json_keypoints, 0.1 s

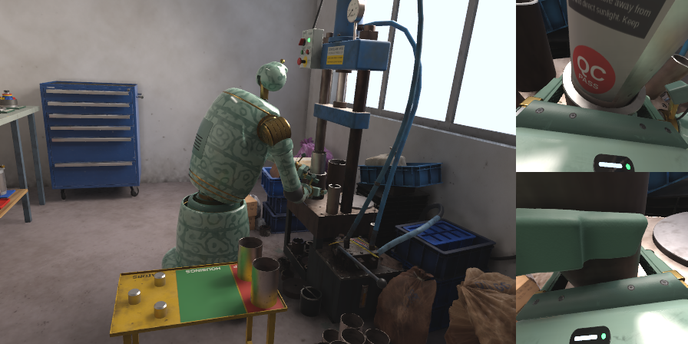R 650 139 491, 77 60 -24, 61 -79 0, 107. L 651 128 566, 72 -61 -32, -65 -76 0, 106. Base. Camera -408 -1512 1141, 37 89 -28, 93 -37 5
{"right": {"points": [558.0, 66.9, 519.3, 611.0, 188.5, 490.8, 688.9, 88.5, 490.8]}, "left": {"points": [564.1, 201.3, 605.0, 610.1, 79.9, 566.2, 691.4, 175.7, 566.2]}, "base": [0.0, 0.0, 0.000]}

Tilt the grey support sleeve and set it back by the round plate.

{"right": {"points": [531.0, 76.9, 523.2, 587.1, 194.7, 495.5, 658.9, 102.9, 496.0]}, "left": {"points": [534.3, 210.8, 607.9, 583.0, 92.8, 570.0, 658.4, 180.3, 570.3]}, "base": [0.3, -0.1, 0.000]}
